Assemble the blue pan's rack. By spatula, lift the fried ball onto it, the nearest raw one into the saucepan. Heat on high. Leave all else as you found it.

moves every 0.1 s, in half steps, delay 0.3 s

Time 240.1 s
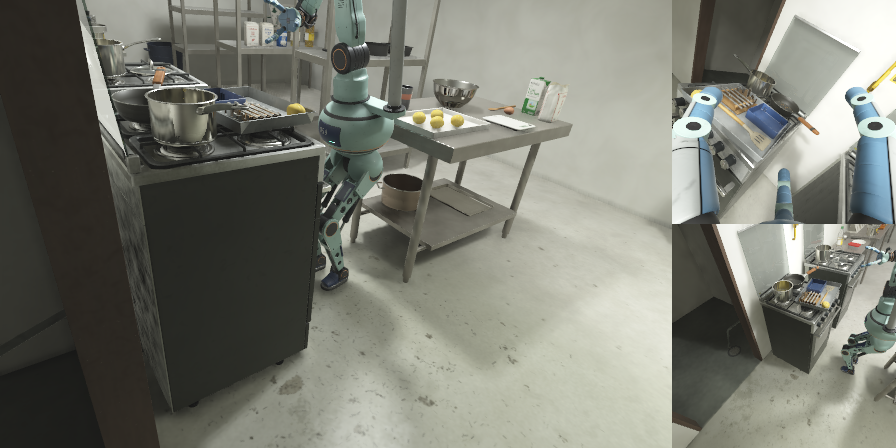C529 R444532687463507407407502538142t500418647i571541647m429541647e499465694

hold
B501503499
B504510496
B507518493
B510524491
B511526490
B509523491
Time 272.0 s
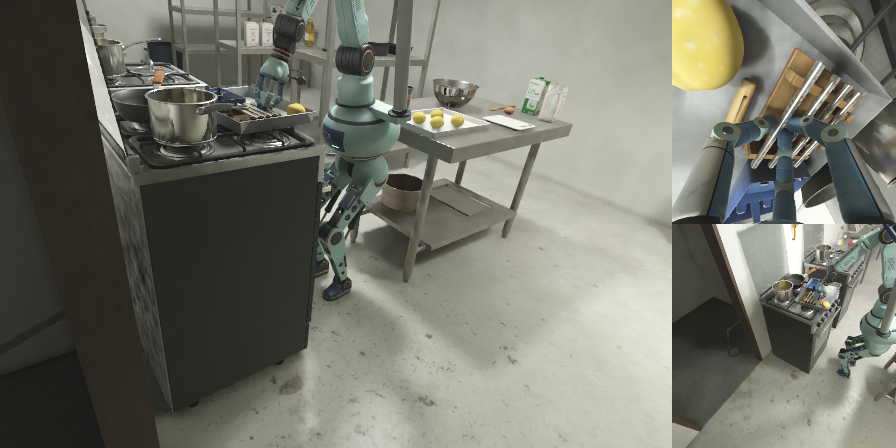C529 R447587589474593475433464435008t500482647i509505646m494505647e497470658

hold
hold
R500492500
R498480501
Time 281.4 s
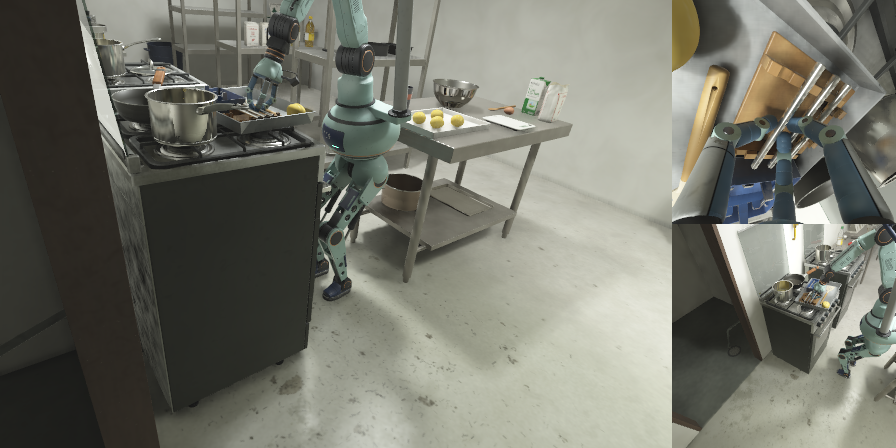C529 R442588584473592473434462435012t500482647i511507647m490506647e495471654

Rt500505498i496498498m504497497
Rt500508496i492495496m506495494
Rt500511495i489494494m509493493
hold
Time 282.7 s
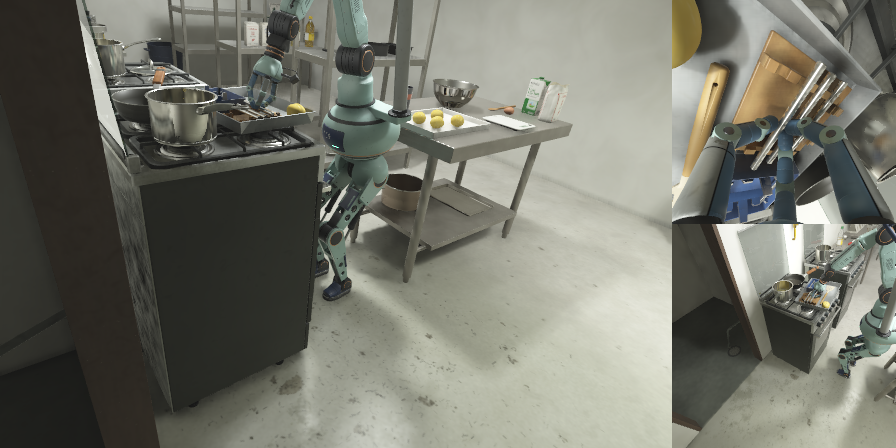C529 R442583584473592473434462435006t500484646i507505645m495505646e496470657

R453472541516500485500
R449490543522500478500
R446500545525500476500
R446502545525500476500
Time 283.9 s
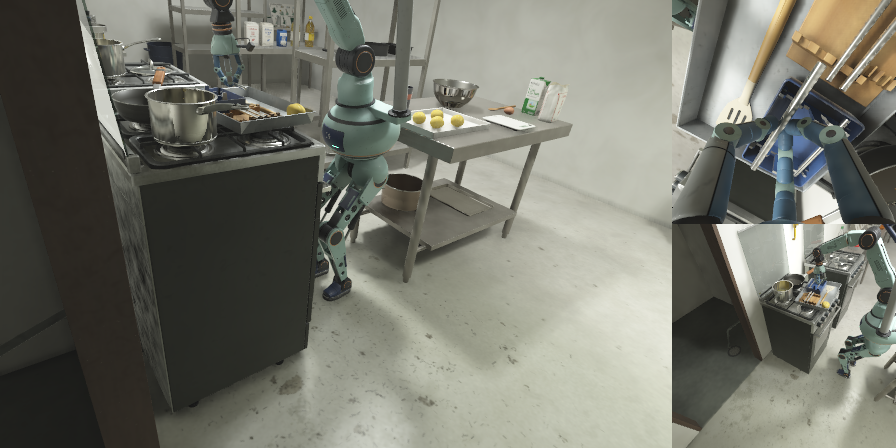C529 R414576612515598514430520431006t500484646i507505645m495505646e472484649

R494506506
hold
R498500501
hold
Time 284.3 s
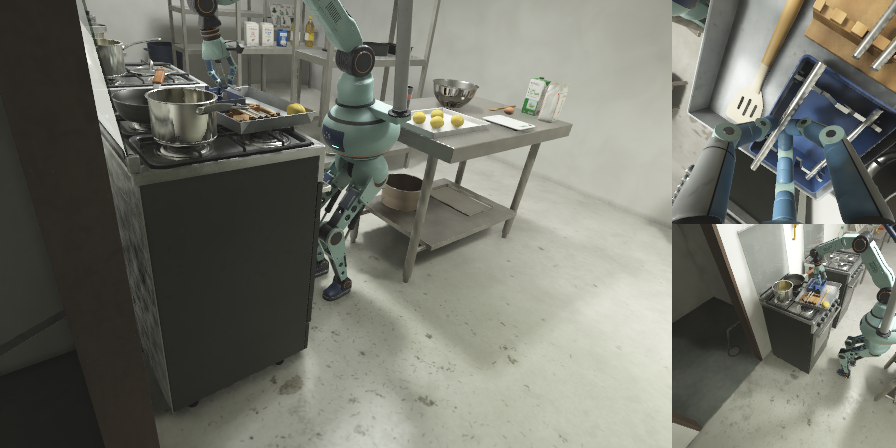C529 R410579616520596520431529433006t500484646i507505645m495505646e466489647

R500500500
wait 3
R500506500504500495500
R500512500506500491500
R497522499509502484500
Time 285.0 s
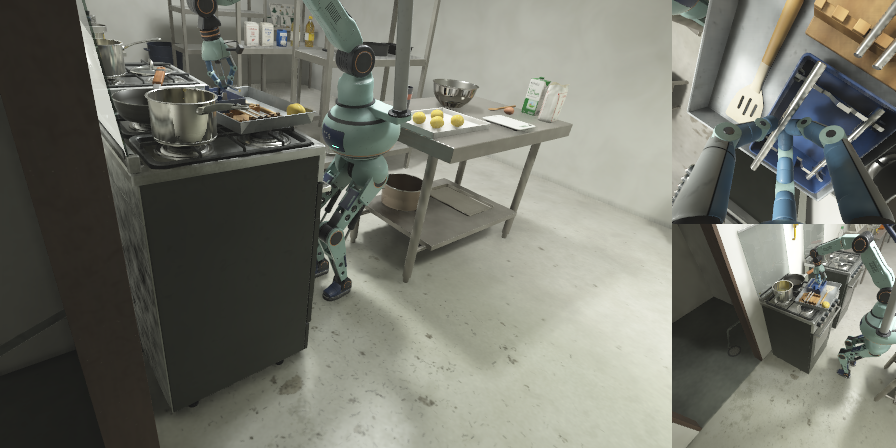C529 R410579616520596520431528433006t500484646i507505645m495505646e466489647

R497530499514502481500
R498534501512502482500
R500528500507500488500
R501520502504500495500
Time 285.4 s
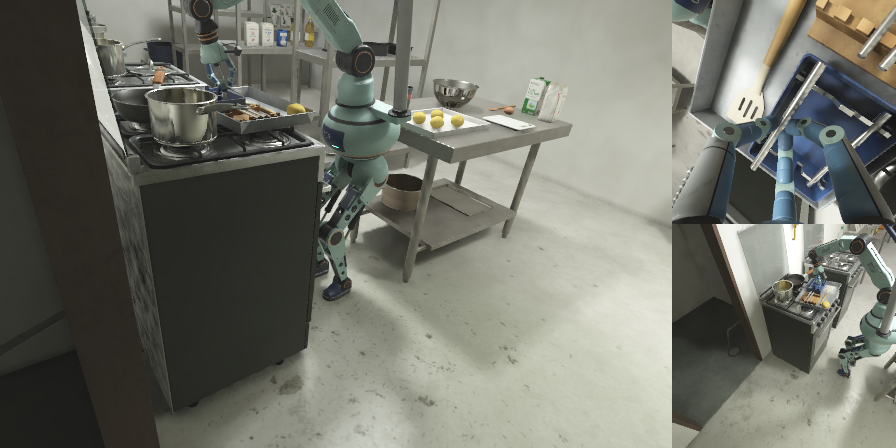C529 R410582616528593525434538435006t500484646i507505645m495505646e460497643

R501512502
hold
hold
hold
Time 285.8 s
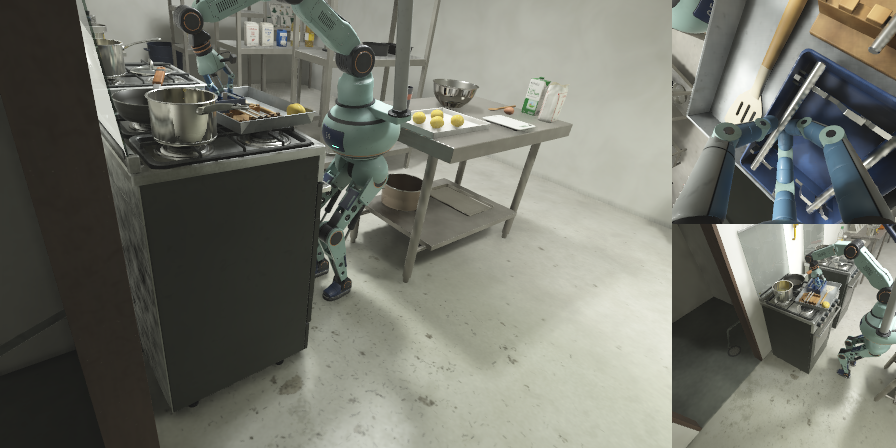C529 R410587617535589530436546438006t500484646i507505645m495505646e457502641

Rt500508496i494495496m507494495
R499498498t500503498i500499499m499498498
Rt500498500i507503501m491503500
R499500498t500497500i509504502m489504501
R498500497t500497500i510504502m489504502
Ri505502501m494503501
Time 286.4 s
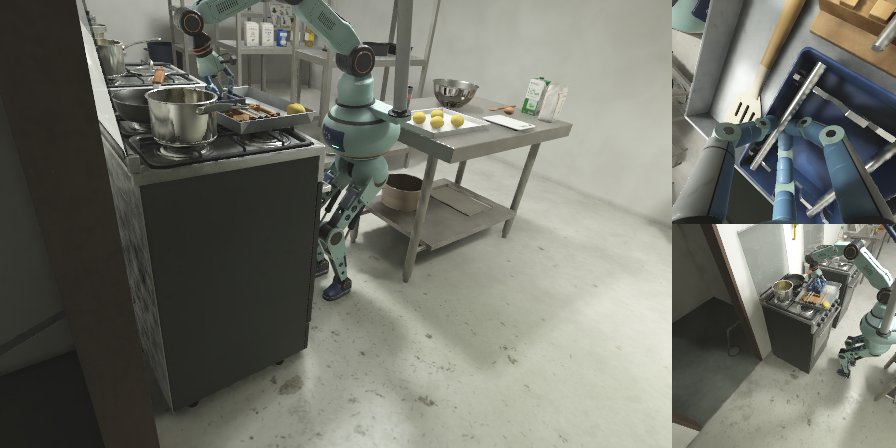C529 R410587616535589530436546438007t500483646i508506645m494506645e457502641

R499498498
hold
hold
Rt500501500m501500500
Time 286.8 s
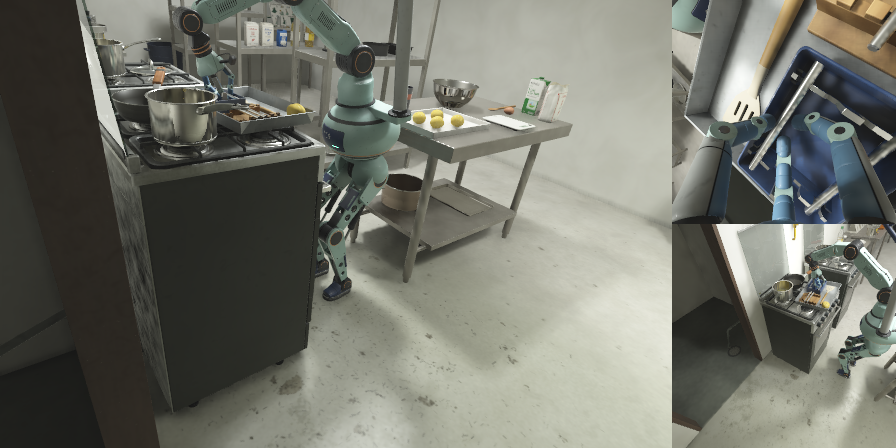C529 R409587616535589530436546438024t500480646i517510647m483510647e457502641

hold
R500494500
R499484498t500499500i501501500m499500500
R498468494498500501500t500498500
R501454490494500506500
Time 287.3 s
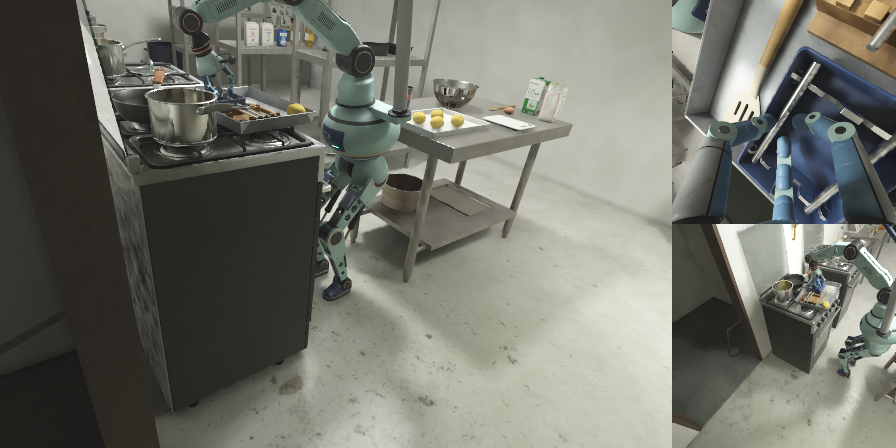C529 R409587616535589530436546438023t500481646i517510647m483510646e457502641

R508452487487500513500
R517456489479500523500
R524464489474500529500
R527470487472500533500
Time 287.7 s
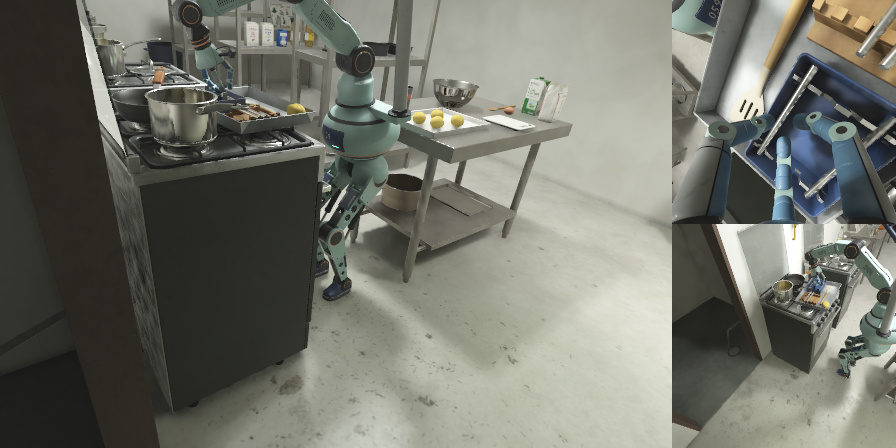C529 R409579614532591527435541437026t500479646i518511647m482510647e461496643

R535476477474500529500
R544484461481500522500
R555496442487500516500
R563504429487500513500
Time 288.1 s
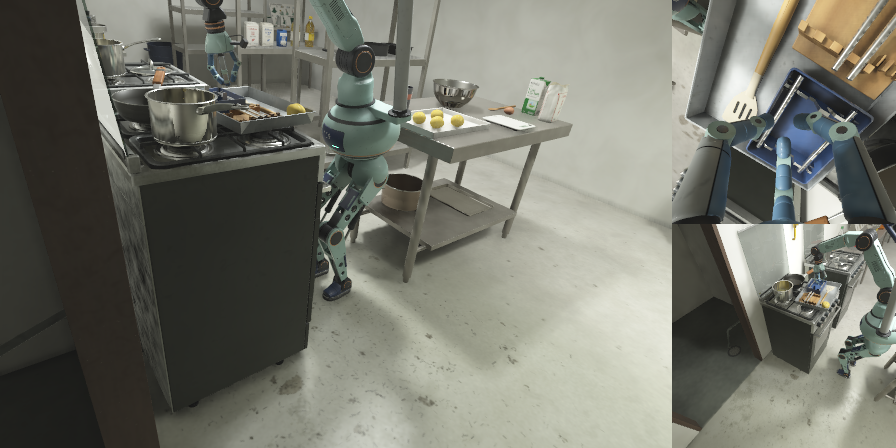C529 R414573611510599509429514431026t500479646i518511647m482510647e477480652

R571510426481498518500
R573516430475500524500
R572518435470500527500
R567518441470500527500
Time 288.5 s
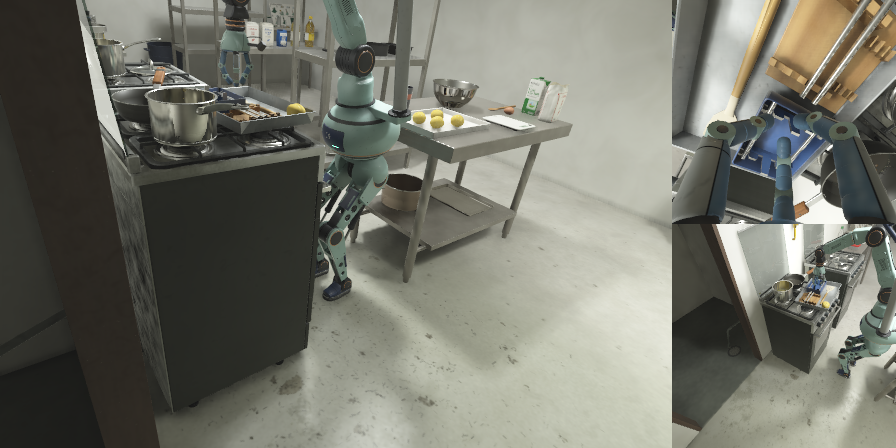C529 R426573597497600498428496430026t500479646i518511647m482510647e487474653

R552514456476500521500
R533508471484498513500
R516504485493498507500
R504502495497500502500
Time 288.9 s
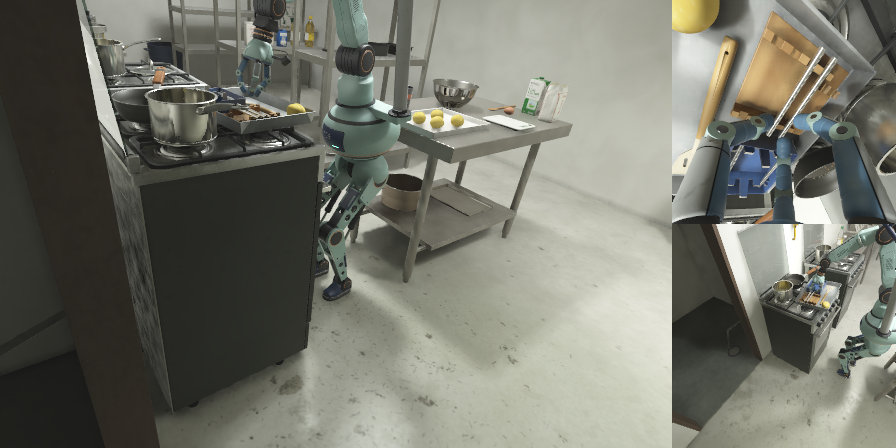C529 R440576583477595478432468434026t500479646i518511647m482510647e497470657

hold
hold
hold
hold
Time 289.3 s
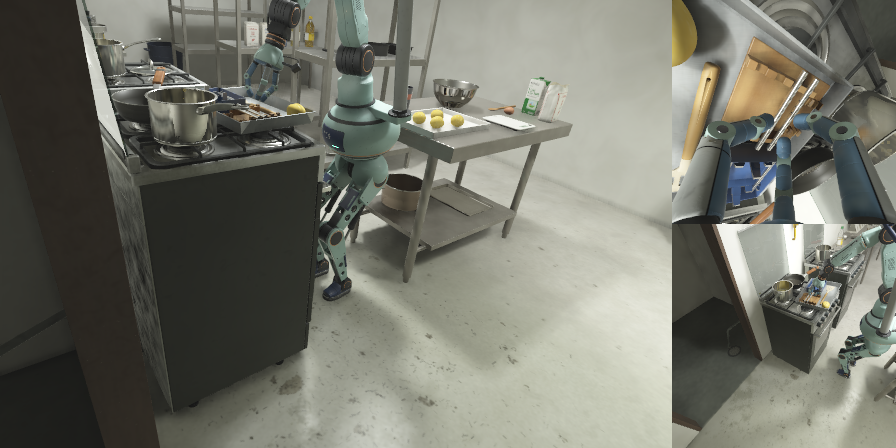C529 R443577580473592473434462435026t500479646i518511647m482510647e498470658

hold
R496506501
R491516501
R483528499498500501500
R478536500498500504500
R480536499
